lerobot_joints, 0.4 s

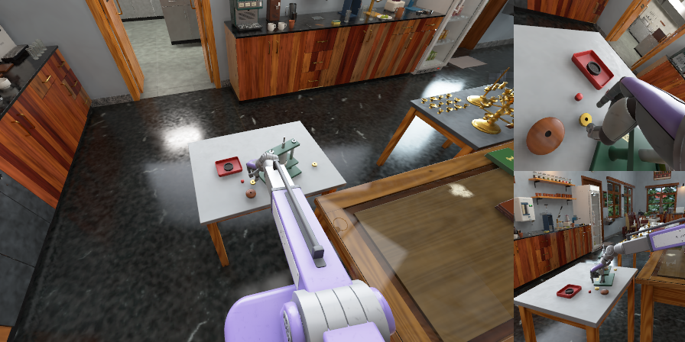R joints 3 73 131 23 -41 -38, 730 25 61, -1 0 -100, 93 38 -1, 19, tips 15 20 122, 15 72 123, 6 36 87, -9 31 78, -18 32 70. Torso joints 703. Base. Head -12 49. Camera 33 155 920, 64 -14 -75, -21 -98 0
{"j1.pos": 3.1, "j2.pos": 72.9, "j3.pos": 131.4, "j4.pos": 23.0, "j5.pos": -41.3, "j6.pos": -38.2, "grip.pos": 20, "thumb_x.pos": 15.1, "thumb_y.pos": 20.3, "thumb_z.pos": 121.6, "index_x.pos": 15.5, "index_y.pos": 71.8, "index_z.pos": 123.0, "middle_x.pos": 6.5, "middle_y.pos": 36.1, "middle_z.pos": 86.9, "ring_x.pos": -8.8, "ring_y.pos": 31.1, "ring_z.pos": 78.1, "little_x.pos": -18.2, "little_y.pos": 31.8, "little_z.pos": 70.1, "t1.pos": 702.8, "forward.pos": 0.0, "left.pos": 0.0, "turn_left.pos": 0.0, "pan.pos": -12.2, "tilt.pos": 49.0}

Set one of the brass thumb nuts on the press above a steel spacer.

{"j1.pos": 3.1, "j2.pos": 71.0, "j3.pos": 137.9, "j4.pos": 23.8, "j5.pos": -39.5, "j6.pos": -39.4, "grip.pos": 23, "thumb_x.pos": 15.0, "thumb_y.pos": 19.4, "thumb_z.pos": 122.0, "index_x.pos": 15.4, "index_y.pos": 75.8, "index_z.pos": 123.0, "middle_x.pos": 6.5, "middle_y.pos": 36.3, "middle_z.pos": 87.3, "ring_x.pos": -8.8, "ring_y.pos": 31.1, "ring_z.pos": 77.0, "little_x.pos": -17.4, "little_y.pos": 32.8, "little_z.pos": 70.4, "t1.pos": 702.8, "forward.pos": 0.1, "left.pos": -0.1, "turn_left.pos": 0.0, "pan.pos": -12.2, "tilt.pos": 48.9}
